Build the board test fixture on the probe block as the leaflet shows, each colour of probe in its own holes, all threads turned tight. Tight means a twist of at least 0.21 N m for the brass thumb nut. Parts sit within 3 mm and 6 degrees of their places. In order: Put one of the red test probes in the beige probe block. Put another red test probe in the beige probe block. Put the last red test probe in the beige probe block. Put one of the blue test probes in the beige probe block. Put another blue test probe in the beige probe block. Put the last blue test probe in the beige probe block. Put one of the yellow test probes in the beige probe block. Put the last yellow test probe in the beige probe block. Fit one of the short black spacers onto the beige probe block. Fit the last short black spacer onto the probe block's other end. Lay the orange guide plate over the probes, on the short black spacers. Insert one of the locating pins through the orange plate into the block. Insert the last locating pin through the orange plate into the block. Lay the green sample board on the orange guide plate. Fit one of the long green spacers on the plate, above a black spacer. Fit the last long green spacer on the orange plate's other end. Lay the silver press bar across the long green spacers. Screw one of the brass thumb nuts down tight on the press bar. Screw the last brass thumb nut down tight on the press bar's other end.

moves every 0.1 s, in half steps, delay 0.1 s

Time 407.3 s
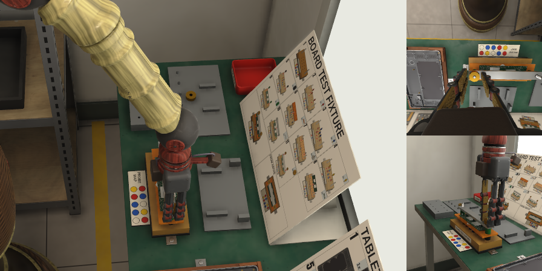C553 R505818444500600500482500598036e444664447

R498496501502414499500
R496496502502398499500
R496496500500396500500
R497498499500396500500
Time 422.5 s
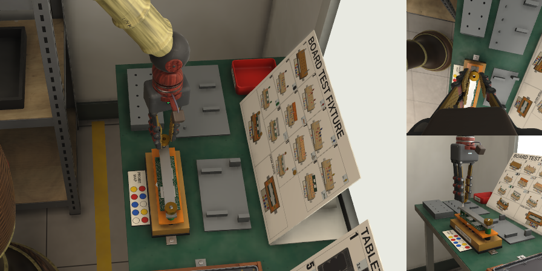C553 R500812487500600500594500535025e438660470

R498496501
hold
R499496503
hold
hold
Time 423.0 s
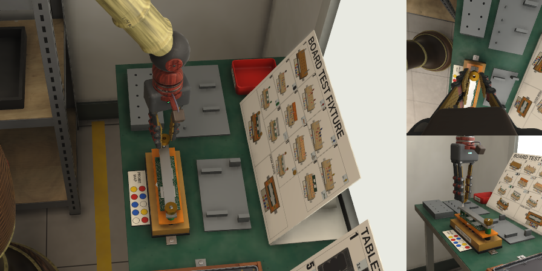C553 R500812488500600500594500534025e438660470

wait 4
R496498502
R497500503
R496502502499498498500
R496502502
R496504500502500499500
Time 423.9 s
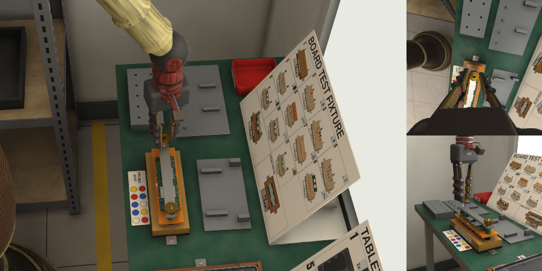C553 R500813488500600500594500535025e438660471

R497504499
hold
hold
hold
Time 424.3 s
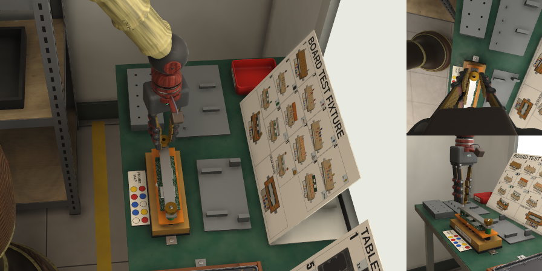C553 R500814488500600501594500535025e439661471

hold
hold
R497498499
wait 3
R497500499
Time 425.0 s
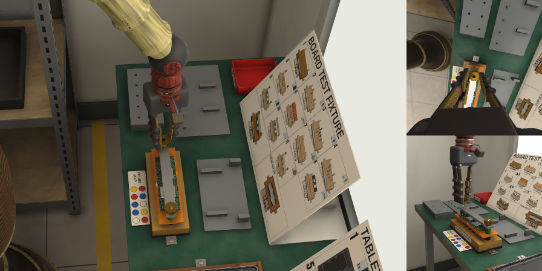C553 R500814488500600500594500535025e439661471

R497504499
R498506501
R498506501
hold
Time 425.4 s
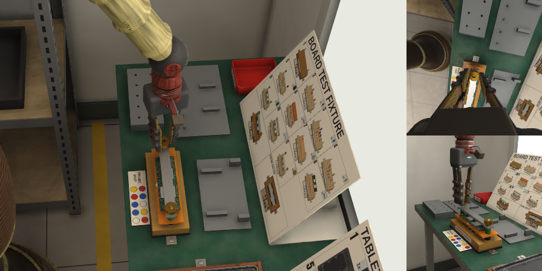C553 R500816488500600500594500535025e440662471

hold
R497500499500546500500
R497500499498592501500
R497500499498608501500
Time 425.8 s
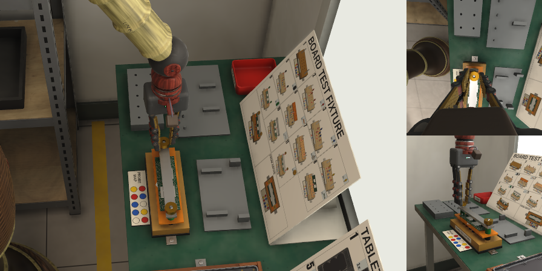C553 R500816488500600500600500502025e440662471

R496500500500610500500
R496500500500610500500
R496500500500610500500
R496500500498610501500
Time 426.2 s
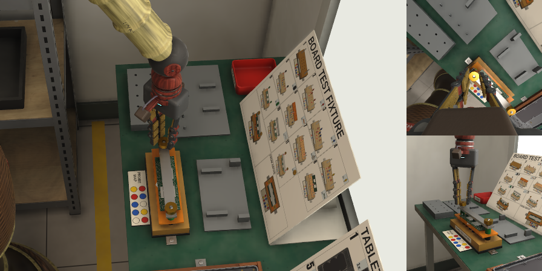C553 R500816488500600500569500428025e440662471

R496500500498610501500
R496500500500610500500
R496500500499610498500
R496500500500610500500
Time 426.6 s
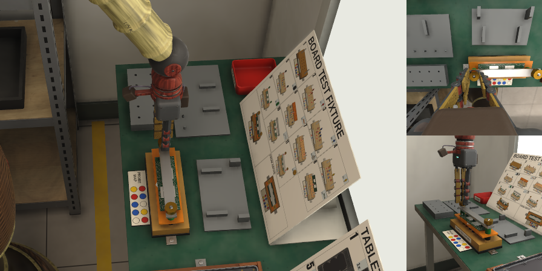C553 R500816488500600500494500400025e440662471

R496498502500610500500
R496498502500610500500
R496498502500610500500
R496498502500610500500
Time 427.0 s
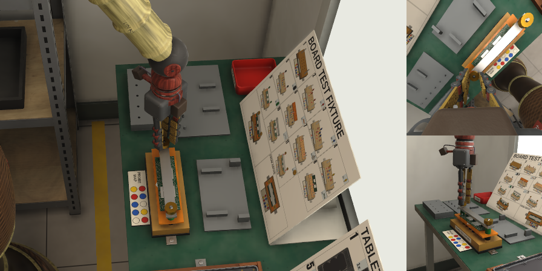C553 R500816488500600500422500437025e440662471

R496498502500610500500
R496498502500610500500
R498498501498610501500
R498498501498610501500
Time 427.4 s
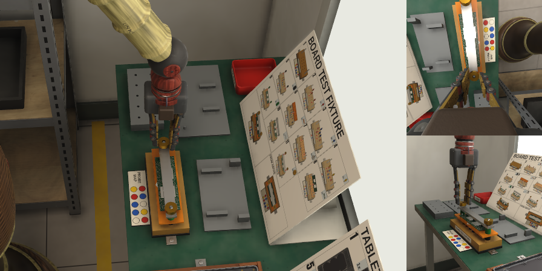C553 R500816488500600500401500515025e440662471

R498498501499610498500
R497498499499610498500
R497498499499602498500
R497498499500564500500
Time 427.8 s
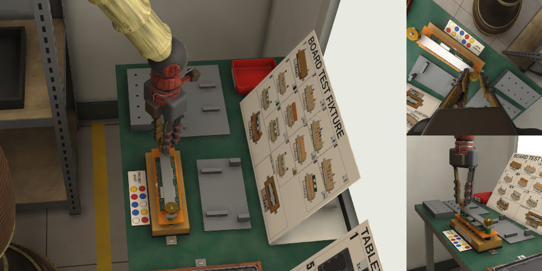C553 R499816488500600500443500582025e440662471

hold
hold
hold
R497498499498500501510
hold
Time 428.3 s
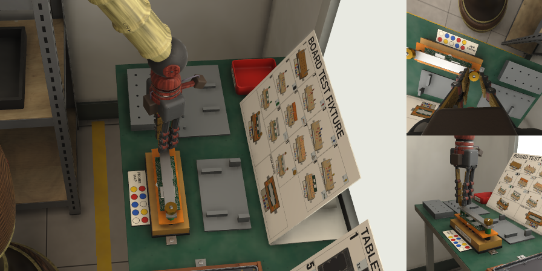C553 R499816488500600501451499587025e440662471

hold
hold
hold
hold
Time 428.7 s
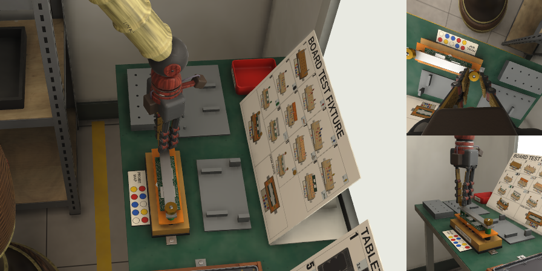C553 R499816488500600500451500587029e440662471

hold
hold
R498496501502474499500
R498498501502430499500
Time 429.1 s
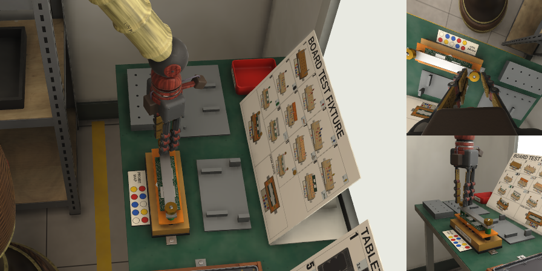C553 R499816488500600500449500586035e440662471

R497498499500402500500
R497498499500392500500
R498496501502390499500
R498496501502390499500
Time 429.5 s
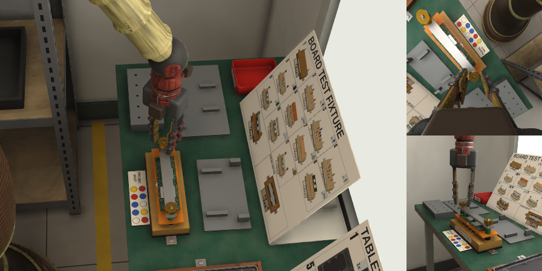C553 R500816488500600500404500529035e440662471

R497496499502390499500
R497498499500390500500
R497498499500390500500
R498498501500392500500
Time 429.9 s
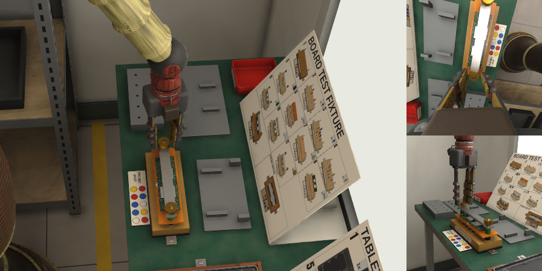C553 R499816488500600500414500448035e440662471

R498496501502392499500
R498496501502390499500
R497498499500390500500
R497498499500390500500
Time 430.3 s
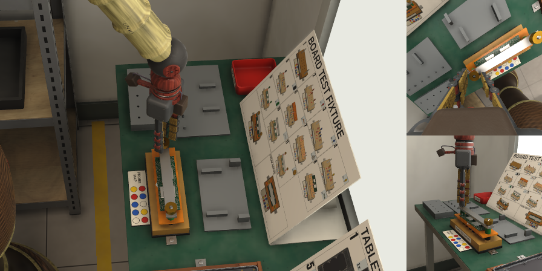C553 R499816488500600500481500402035e440662471

R498498501500390500500
R498496501500390500500
R497496499500392500500
R497498499502392499500
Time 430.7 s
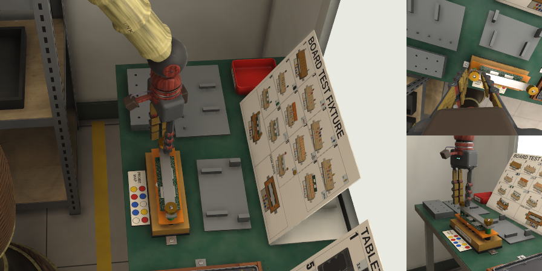C553 R499817488500600500560500420035e440662471

R497498499502390499500
R497498499500390500500
R498496501500390500500
R498496501500390500500
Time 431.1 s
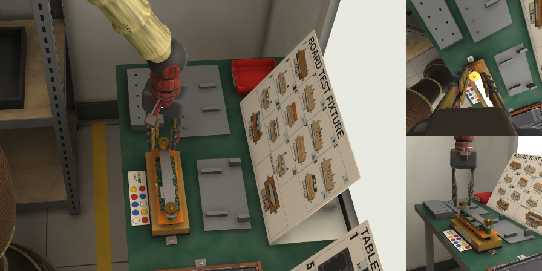C553 R499817488500600500600500491035e440663471

R498496501502390499500
R498498501502392499500
R497498499500392500500
R497498499500390500500
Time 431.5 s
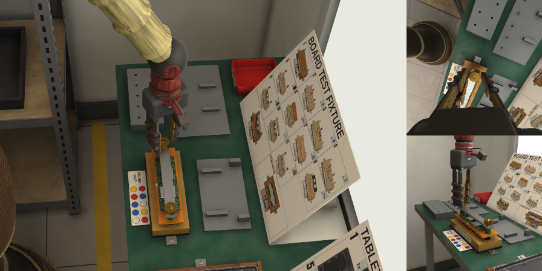C553 R500817488500600500574500567035e440663471

R498496501500414500500
R497496499500460500500
hold
hold
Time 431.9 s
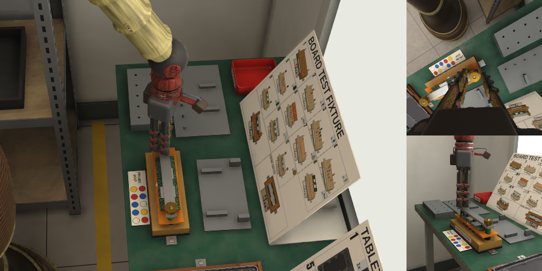C553 R500817488500600500533500595035e440663471

R498498501502500499465
hold
hold
hold
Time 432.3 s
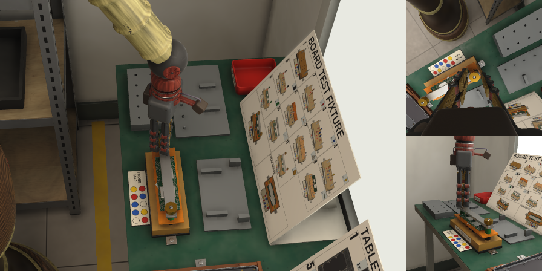C553 R500817488500600501533499595035e441663471

hold
hold
hold
hold
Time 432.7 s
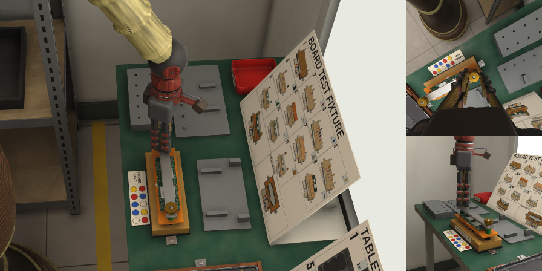C553 R500817488500600501533499595026e440663471

R497496497498524501500
R497496497498564501500
R497496497498592501500
R497496497498602501500
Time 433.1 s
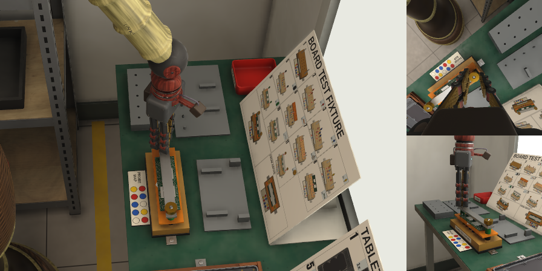C553 R500817488500600501560499580025e440663471

R497496497498604501500
R497496497498604501500
R495496498498604501500
R495496498498602501500
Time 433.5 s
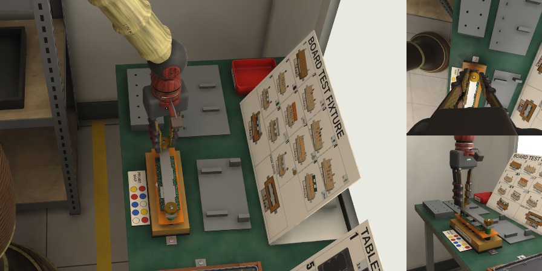C553 R500817488501600501599499514025e440663471

R495496498499602503500
R495496498499604503500
R495496498498604501500
R496496500498604501500
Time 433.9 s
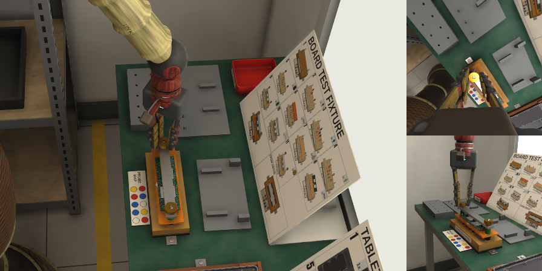C553 R500817488501600500581500441025e440663471

R496496500500604500500
R496496500500602500500
R496496500498602501500
R496496500499604503500
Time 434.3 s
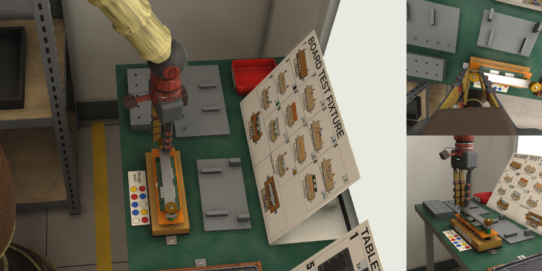C553 R500817488501600500516500401025e440663471

R496496500500604500500
R496496500500602500500
R496496500500602500500
R496496502500602500500
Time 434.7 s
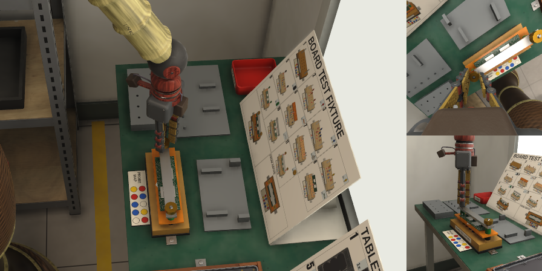C553 R500817488500600500442500419025e440663471

R496496502498602501500
R496496502498602501500
R498496501500602500500
R498496501500602500500
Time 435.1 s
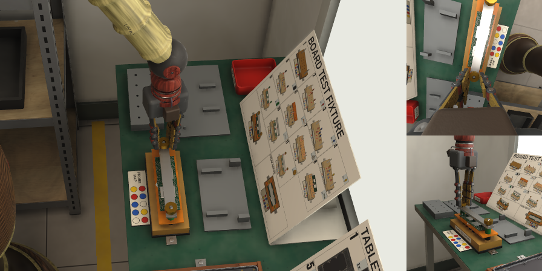C553 R500817488500600500402500483025e441663471

R498496501500602500500
R497496499500602500500
R497496499498602501500
R497496499498602501500
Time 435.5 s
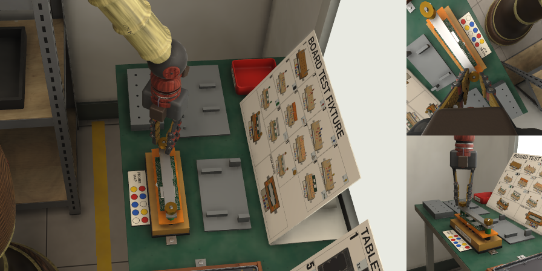C553 R499817488500600501418500557025e441663471

R497496499500578500500
R497496499500538500500
hold
hold
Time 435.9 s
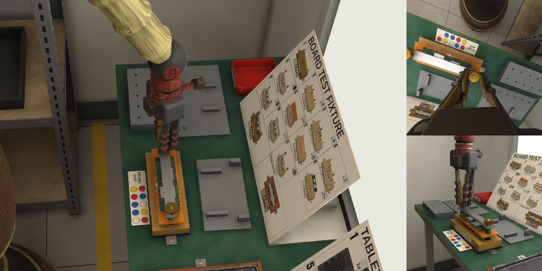C553 R500817488500600501452500587025e441663471

R497496499500500500510
hold
hold
hold
hold
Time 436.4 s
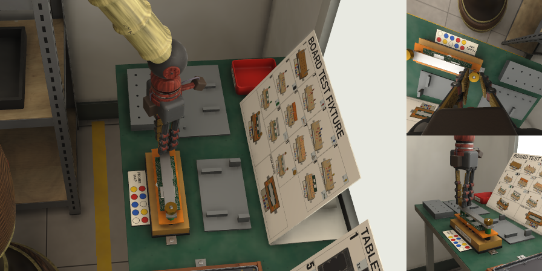C553 R499817488500600501452499588032e441663471

hold
R498496501500492500500
R498496501500452500500
R497496499500412500500
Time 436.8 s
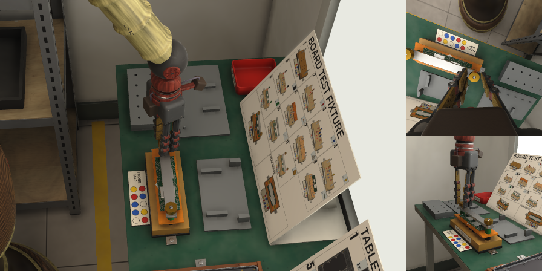C553 R500817488500600501445499584035e441663471

R497496499500394500500
R497496499502390499500
R498498501502390499500
R497498499500392500500
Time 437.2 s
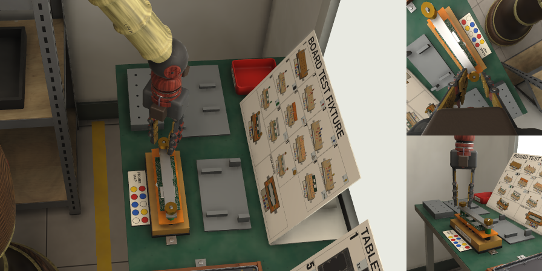C553 R500817488500600500402500519035e441663471

R498496501500390500500
R498496501502390499500
R497496499502390499500
R497496499500390500500
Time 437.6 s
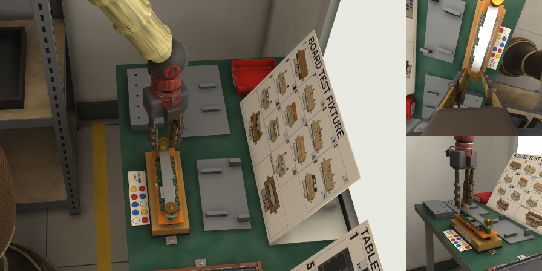C553 R500817488500600500420500440035e440663471

R498496501500392500500
R498498501500392500500
R497498499500390500500
R497496499502390499500
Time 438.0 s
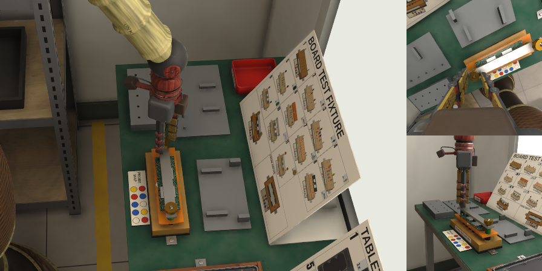C553 R500817488500600500491500400035e441663471

R497496499502390499500
R497496499500390500500
R498496501500390500500
R498496501500392500500
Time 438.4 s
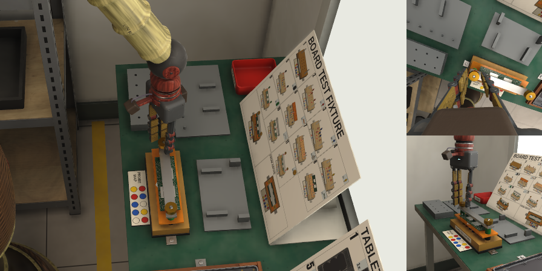C553 R499817488500600500568500427035e440663471

R498498501500392500500
R498498501500390500500
R497496499502390499500
R497496499502390499500
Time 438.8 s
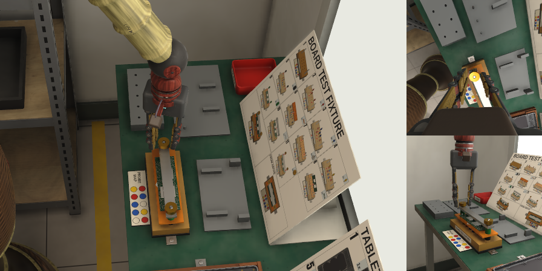C553 R500817488500600500600500501035e441663471

R497496499500390500500
R498496501500390500500
R498496501502392499500
R497498499502400499500
